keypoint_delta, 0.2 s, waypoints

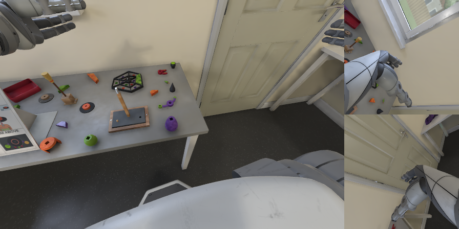R 428 116 375, -70 12 70, 69 35 63, 104, tips 9 -10 133, 25 112 135, 7 113 135, -11 113 131. L -236 79 367, 63 1 78, 74 -32 -59, 104, tips 9 10 133, 25 -112 135, 6 -113 135, -11 -113 131. Base. Camera 462, 0 80 60, 100 0 0

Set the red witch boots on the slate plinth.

R482507535491494467469489490 L500500500500500500500500500 B500500500
